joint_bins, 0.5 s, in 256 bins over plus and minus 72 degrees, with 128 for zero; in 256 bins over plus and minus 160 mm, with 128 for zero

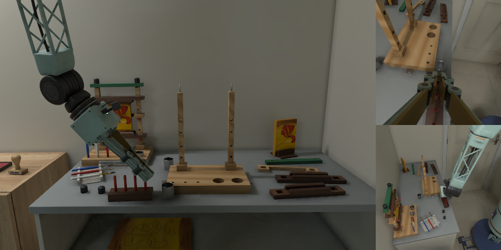R joints -37 32 133 -76 41 157, 608 169 82, 42 -49 -77, -76 -65 0, 6. Torso joints 31. Base. Camera 133 -440 402, 72 65 -23, 67 -74 -2

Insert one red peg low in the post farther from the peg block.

130 123 127 135 127 121 0 128 128 128 128
